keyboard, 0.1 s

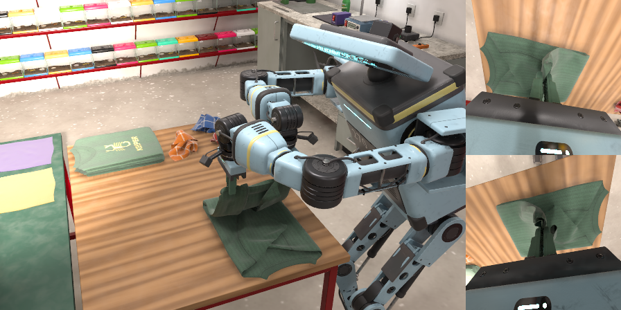R 135 732 1115, -3 100 7, 36 7 -93, 4. L -18 732 1057, -3 100 7, -35 -7 93, 6. Base. Camera 1693, -1 50 86, 100 2 0

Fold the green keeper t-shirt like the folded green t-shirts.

R> d3 f9 s9 i1 x4 L> d4 f9 s9
